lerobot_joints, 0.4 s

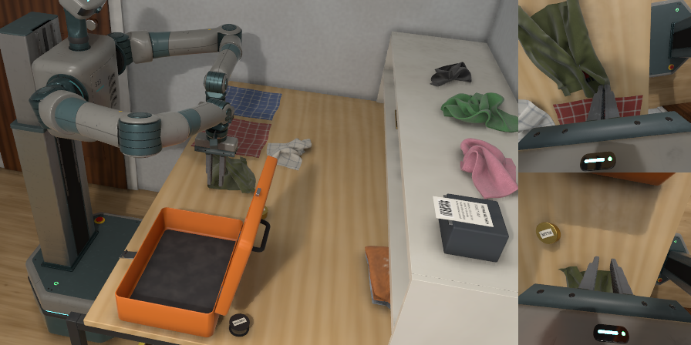R joints 106 34 -109 112 -81 77 -15, 553 -147 76, -1 0 -100, -100 1 1, 27. L joints 94 32 -97 122 91 -84 0, 485 103 51, -1 0 -100, -100 0 1, 3. Torso joints 587. Base. Camera 875 -1472 1068, -11 81 -57, 98 18 6
{"right_j1.pos": 105.5, "right_j2.pos": 34.1, "right_j3.pos": -108.6, "right_j4.pos": 111.9, "right_j5.pos": -81.5, "right_j6.pos": 76.6, "right_j7.pos": -14.8, "right_grip.pos": 21, "left_j1.pos": 93.8, "left_j2.pos": 32.0, "left_j3.pos": -96.5, "left_j4.pos": 122.2, "left_j5.pos": 90.5, "left_j6.pos": -84.3, "left_j7.pos": -0.1, "left_grip.pos": 3, "t1.pos": 587.0, "forward.pos": 0.0, "left.pos": 0.0, "turn_left.pos": 0.0}

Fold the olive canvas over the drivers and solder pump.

{"right_j1.pos": 103.7, "right_j2.pos": 28.9, "right_j3.pos": -108.8, "right_j4.pos": 112.7, "right_j5.pos": -83.3, "right_j6.pos": 74.6, "right_j7.pos": -8.7, "right_grip.pos": 21, "left_j1.pos": 93.9, "left_j2.pos": 32.0, "left_j3.pos": -96.5, "left_j4.pos": 122.2, "left_j5.pos": 90.6, "left_j6.pos": -84.4, "left_j7.pos": -0.1, "left_grip.pos": 5, "t1.pos": 586.6, "forward.pos": -0.1, "left.pos": -0.2, "turn_left.pos": 0.0}
